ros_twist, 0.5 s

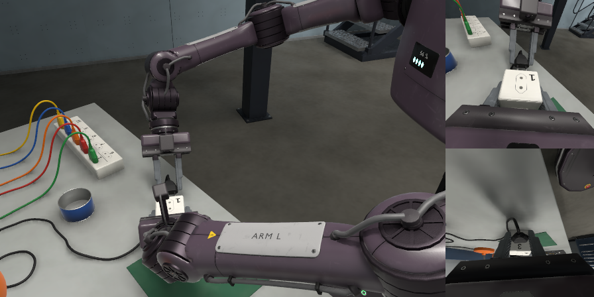R 578 -166 43, 1 67 -74, -100 -6 -6, 34. L 578 -91 28, -1 -88 -47, -100 1 0, 60. Base. Camera 555 447 570, -13 -81 -57, -99 16 0

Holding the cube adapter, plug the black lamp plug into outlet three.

right_twist: {linear: {x: 0.001, y: 0.000, z: -0.018}, angular: {x: 0.13, y: 0.13, z: -0.12}}
right_gripper: {position: 0.000}
left_twist: {linear: {x: 0.000, y: -0.001, z: 0.000}, angular: {x: 0.00, y: 0.00, z: 0.00}}
left_gripper: {position: 0.050}
cmd_vel: {linear: {x: 0.000, y: 0.000}, angular: {z: 0.000}}
